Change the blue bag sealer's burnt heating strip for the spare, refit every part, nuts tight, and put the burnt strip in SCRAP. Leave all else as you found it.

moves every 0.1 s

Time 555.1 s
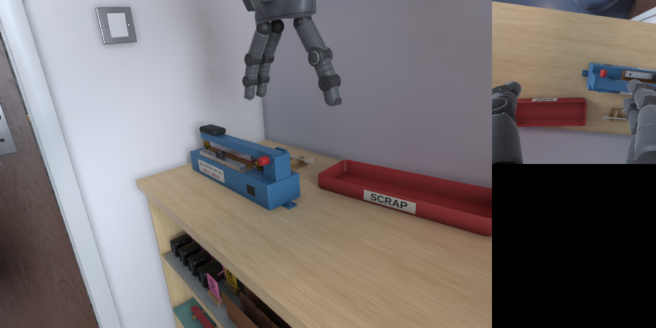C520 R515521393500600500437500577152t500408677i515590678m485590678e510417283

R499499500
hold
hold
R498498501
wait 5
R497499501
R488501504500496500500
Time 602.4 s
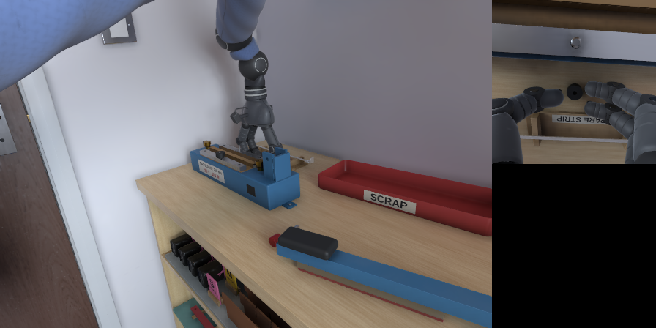C520 R500577466499600500441500581028t500475658i515524660m485526660e508452361

R489452493500506499500m500498500e490473490
R480456487500510500500e495477485
R470468479499515501500e502485482
R462481473499520501500e507493482
R459490472499522500500e509498483
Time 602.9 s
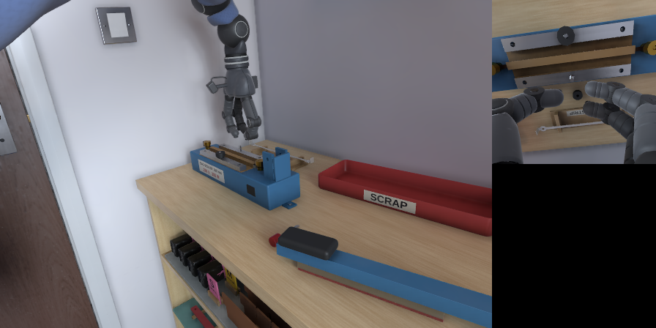C520 R489557456500600501461499592027t500475658i515524660m485524660e507440351

R459496472499521500500e509502486
R467505478499516501500e509507492
R478512486499510501500
R489509493499505501500
R496503498
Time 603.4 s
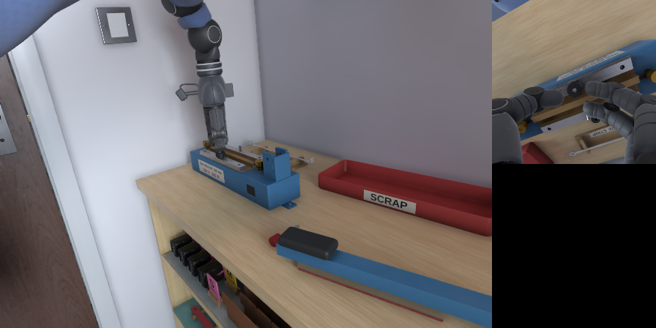C520 R475560446500600500486500599027t500475658i515524660m485524660e511442347

hold
R498499500500500500500
hold
R499500500
R499507501
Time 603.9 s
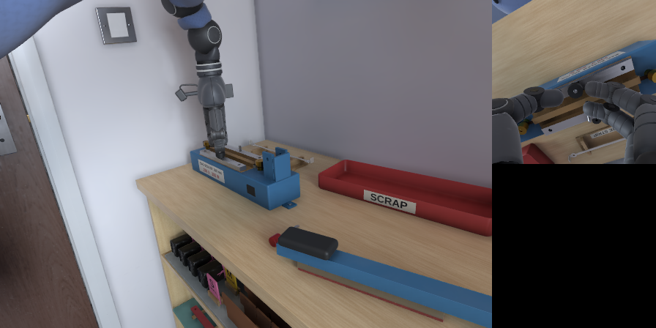C520 R475560446500600500486500599027t500475658i515524660m485524660e511442347

R499514501
R499513500
R499508500t500504500i500496500m500496500
Ri500495500
Rt500504500i500495500m500495500
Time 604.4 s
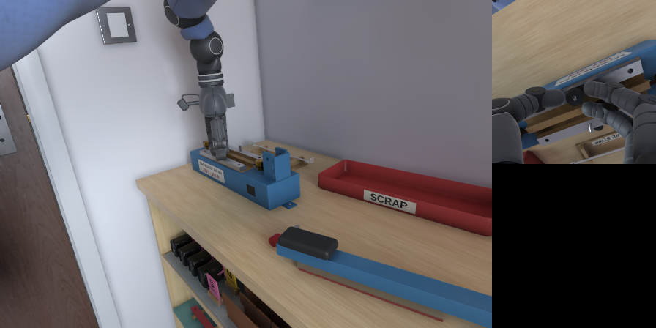C520 R475566446500600500486500599023t500476658i515522660m485522660e513445348

Rt500503500i500495500m500495500
R499499500t500503500i500495500m500496500
Rt500498500i500495500m500495500
Ri500495500m500495500
Rt500503498i500498498m500498499
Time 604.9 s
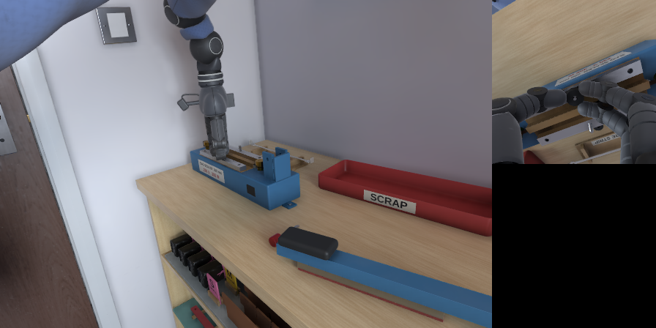C520 R475565446500600500486500599015t500478659i515515661m485516660e513445348

Rt500511495i500493496m500493496
Rt500518491i500488493m500488493
R499499499500497500500t500517490i500487492m500487492
R499499500500482500500t500517490i500485492m500485492e496494501
R499498501500466500500t500517491
